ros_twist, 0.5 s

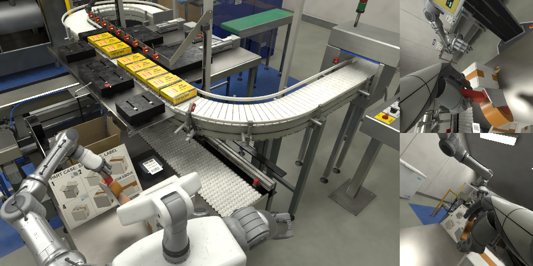R 445 -38 279, 46 41 -79, 59 53 61, 59, tips 13 14 134, 25 88 135, 7 89 135, -11 89 132. L 719 87 361, 25 -37 -90, 81 59 -2, 16, tips 16 -33 134, 27 -65 136, 8 -67 135, -11 -56 129. Base. Camera -334 137 1362, 70 -36 -62, -44 -90 1

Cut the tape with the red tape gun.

right_twist: {linear: {x: 0.000, y: -0.002, z: 0.000}, angular: {x: 0.00, y: 0.00, z: 0.00}}
right_gripper: {position: 0.059}
right_thumb: {thumb_x: 0.000, thumb_y: 0.000, thumb_z: 0.000}
right_index: {index_x: 0.000, index_y: 0.000, index_z: 0.000}
right_middle: {middle_x: 0.000, middle_y: 0.000, middle_z: 0.000}
right_ring: {ring_x: 0.000, ring_y: 0.000, ring_z: 0.000}
left_twist: {linear: {x: 0.034, y: -0.078, z: -0.150}, angular: {x: -0.22, y: -0.16, z: -0.23}}
left_gripper: {position: 0.002}
left_thumb: {thumb_x: 0.002, thumb_y: 0.000, thumb_z: 0.000}
left_index: {index_x: 0.000, index_y: 0.000, index_z: 0.000}
left_middle: {middle_x: 0.000, middle_y: 0.000, middle_z: 0.000}
left_ring: {ring_x: 0.000, ring_y: 0.000, ring_z: 0.000}
cmd_vel: {linear: {x: 0.000, y: 0.000}, angular: {z: 0.000}}
